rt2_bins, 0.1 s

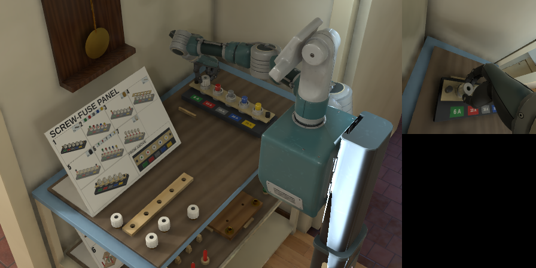R 654 -375 99, 1 0 -100, -39 -92 0, 27, tips 12 25 124, 24 67 125, 5 67 125, -10 43 56, -22 42 50. Base. Camera -354 931 1309, 46 -58 -67, -79 -62 0

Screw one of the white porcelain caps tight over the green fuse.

0 128 128 128 129 128 128 223 128 128 128 128 128 128 128 128 128 128 128 128 128 128 128 128 128 128
